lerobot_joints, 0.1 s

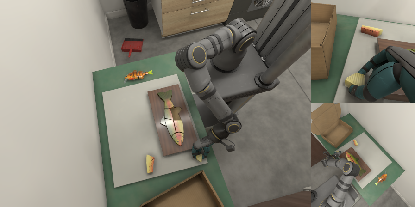R joints -15 72 56 118 42 -77 0, 320 395 26, 20 57 -80, 95 -31 1, 12, tips 13 22 104, 13 55 105, 5 37 60. Torso joints 574. Base. Camera 475 432 838, -3 -39 -92, -97 24 -7
{"j1.pos": -14.8, "j2.pos": 72.1, "j3.pos": 55.9, "j4.pos": 117.7, "j5.pos": 41.9, "j6.pos": -77.4, "j7.pos": 0.0, "grip.pos": 15, "thumb_x.pos": 13.0, "thumb_y.pos": 21.7, "thumb_z.pos": 104.1, "index_x.pos": 13.4, "index_y.pos": 55.3, "index_z.pos": 105.0, "middle_x.pos": 5.5, "middle_y.pos": 36.6, "middle_z.pos": 59.5, "t1.pos": 573.8, "forward.pos": 0.0, "left.pos": 0.0, "turn_left.pos": 0.0}

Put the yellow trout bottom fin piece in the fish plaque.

{"j1.pos": -14.1, "j2.pos": 70.5, "j3.pos": 57.6, "j4.pos": 118.6, "j5.pos": 44.1, "j6.pos": -78.2, "j7.pos": -0.5, "grip.pos": 0, "thumb_x.pos": 13.9, "thumb_y.pos": 33.4, "thumb_z.pos": 101.5, "index_x.pos": 14.4, "index_y.pos": 42.3, "index_z.pos": 101.0, "middle_x.pos": 5.5, "middle_y.pos": 36.7, "middle_z.pos": 57.1, "t1.pos": 573.9, "forward.pos": 0.0, "left.pos": 0.0, "turn_left.pos": 0.0}
